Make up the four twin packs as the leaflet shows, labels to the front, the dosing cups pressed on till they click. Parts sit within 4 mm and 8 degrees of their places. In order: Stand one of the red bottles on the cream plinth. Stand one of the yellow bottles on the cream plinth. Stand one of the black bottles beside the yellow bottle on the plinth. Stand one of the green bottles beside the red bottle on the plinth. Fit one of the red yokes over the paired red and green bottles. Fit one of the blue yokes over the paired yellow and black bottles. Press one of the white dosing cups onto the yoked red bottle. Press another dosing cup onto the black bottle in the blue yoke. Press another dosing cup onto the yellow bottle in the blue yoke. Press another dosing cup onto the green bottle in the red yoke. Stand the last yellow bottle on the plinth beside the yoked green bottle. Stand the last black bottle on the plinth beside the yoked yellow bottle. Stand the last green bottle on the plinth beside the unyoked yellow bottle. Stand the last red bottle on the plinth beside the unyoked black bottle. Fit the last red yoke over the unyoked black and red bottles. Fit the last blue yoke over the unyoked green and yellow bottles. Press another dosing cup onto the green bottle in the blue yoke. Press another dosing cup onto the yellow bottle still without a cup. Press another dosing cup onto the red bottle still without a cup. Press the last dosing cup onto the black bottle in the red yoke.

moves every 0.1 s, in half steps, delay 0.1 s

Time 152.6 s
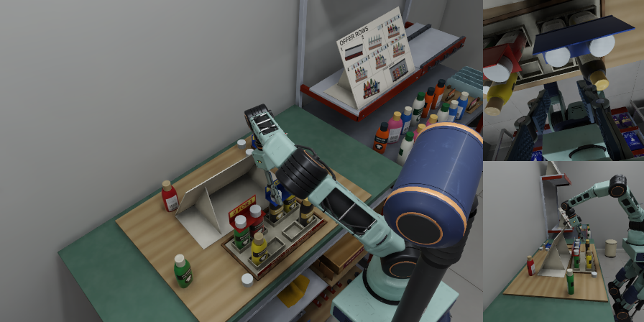C546 R520767467526592471574500568048e527680408

R407494445509500511500e502492447
R408494442509500511500e502496450
R406496443509500511500e499500453
R407498445508500509500e496504460
R410500445508500509500e493508462
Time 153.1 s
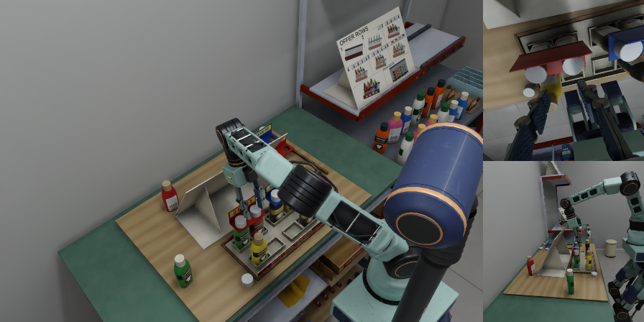C546 R494765452518596481573500568048e527679394

R409502444508500509500e491512463
R408502442508500509500e489516467
R406502443508500509500e487520468
R406502443508502509500e487522471
R410502445508502509500e486524473
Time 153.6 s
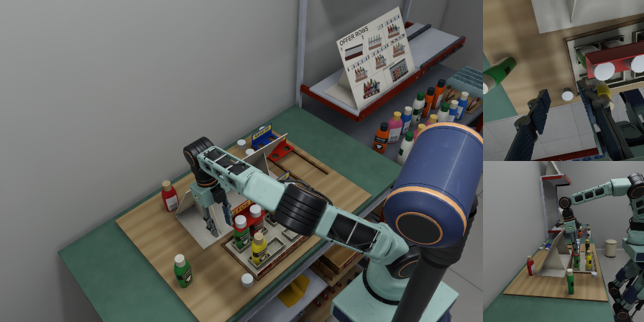C546 R469766436511599489573500568048e524683384

R409500444509500511500e484524474
R410500443509500511500e485526476
R418500447509502511500e485528479
R428502455508502509500
R447508467507502507500
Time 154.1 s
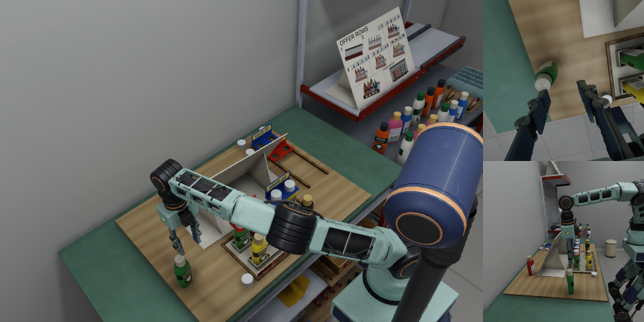C546 R445766421503600497574500567048e519691378

R467512481
R486508492500500504500
hold
hold
hold
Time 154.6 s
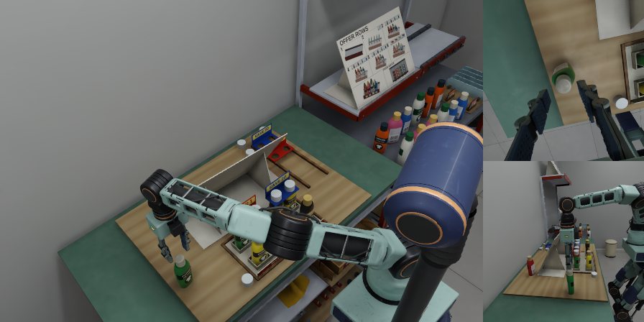C546 R439768417500600499575501567048e517694376

R500516500
R500532500
R500542500
R500542500
R500536500
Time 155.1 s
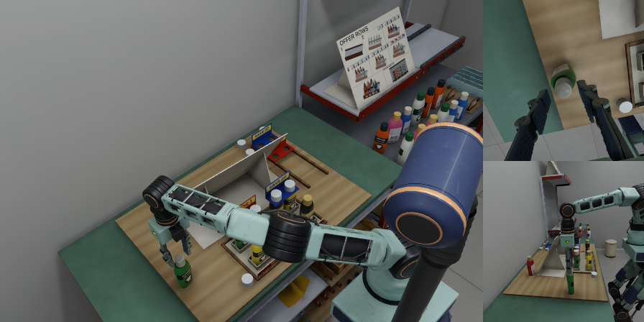C546 R439774417500600499575501567048e516695375

R500528500
R500514500
hold
hold
hold
R500500500502500499460
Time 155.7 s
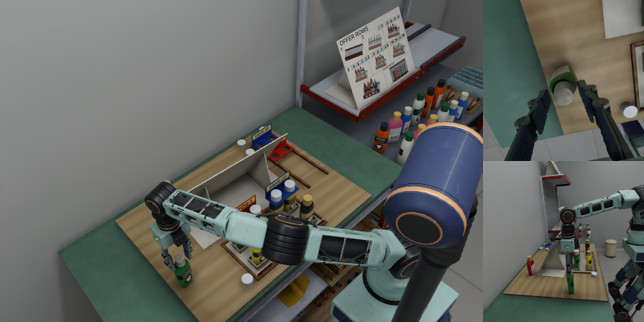C546 R439779417500600499575501567048e515697375

R500500500502500499460
R500500500500500500460
R500500500500500500460
hold
hold
